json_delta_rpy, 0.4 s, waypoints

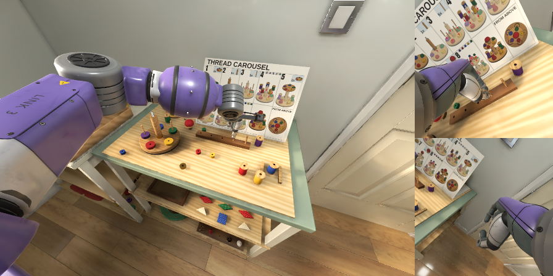R 534 -345 231, 0 0 -100, 99 17 0, 12, tips 17 28 106, 18 66 108, 6 43 74, -10 40 66. L 625 64 64, 1 0 -100, -100 0 -1, 0, tips 15 -35 125, 17 -52 126, 6 -44 71, -10 -40 63. Base. Head 20 43. Camera 190 28 436, 69 24 -68, 33 -94 0

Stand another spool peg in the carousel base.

{"right": {"thumb": {"thumb_x": -0.1, "thumb_y": -0.2, "thumb_z": 0.0}, "index": {"index_x": -0.8, "index_y": 0.1, "index_z": -0.1}, "middle": {"middle_x": 0.0, "middle_y": 0.1, "middle_z": 0.2}, "ring": {"ring_x": 0.0, "ring_y": 0.0, "ring_z": 0.1}}, "left": {"position": {"x": -0.8, "y": 1.4, "z": 33.7}, "rotation": {"roll": 0.0, "pitch": 0.0, "yaw": -0.3}, "thumb": {"thumb_x": 0.7, "thumb_y": -5.3, "thumb_z": -1.3}, "index": {"index_x": 0.4, "index_y": 3.6, "index_z": -0.5}, "middle": {"middle_x": 0.0, "middle_y": 0.0, "middle_z": -0.1}, "ring": {"ring_x": 0.0, "ring_y": 0.0, "ring_z": -0.1}}, "base": {"forward": 0.0, "left": 0.1, "turn_left": 0.0}}
